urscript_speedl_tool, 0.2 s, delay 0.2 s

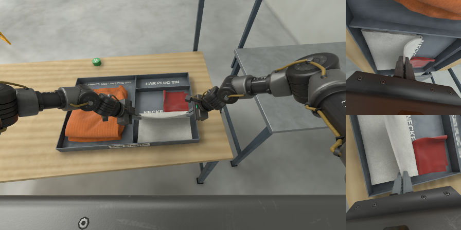R 81 718 453, -44 88 19, -6 -25 97, 3. L -170 717 435, 47 85 25, -7 -24 97, 3. Base. Head 0 58. Camera 820, 0 85 53, 100 0 0

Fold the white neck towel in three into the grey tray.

speedl(in_tool([-0.005, -0.029, 0.011, -0.07, 0.01, -0.02]), a=5) # right
rq_move(255) # right
speedl(in_tool([0.007, -0.028, 0.007, -0.09, 0.01, 0.05]), a=5) # left
rq_move(255) # left
set_base([0.000, 0.000, 0.00])
set_head([0.00, 0.00])
